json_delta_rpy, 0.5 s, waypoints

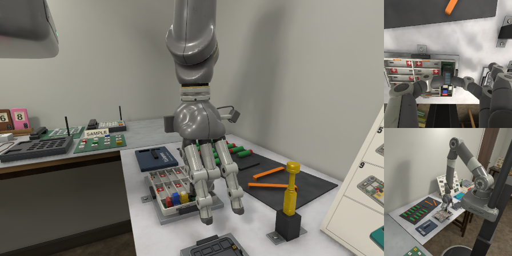R 384 -69 52, 0 -3 -100, -13 -99 3, 13, tips 0 -20 158, 30 100 174, 0 16 160, -30 100 174. Camera 184 -407 270, 47 85 -24, 87 -49 -3

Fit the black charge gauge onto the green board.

{"arm": {"position": {"x": 1.0, "y": 1.7, "z": -10.0}, "rotation": {"roll": -2.5, "pitch": 0.4, "yaw": 0.1}, "grip": 0.00, "thumb": {"thumb_x": 0.0, "thumb_y": 2.4, "thumb_z": -0.9}, "index": {"index_x": 0.0, "index_y": 0.7, "index_z": -0.2}, "middle": {"middle_x": 0.0, "middle_y": -5.1, "middle_z": -2.2}, "ring": {"ring_x": 0.0, "ring_y": -0.1, "ring_z": 0.1}}}
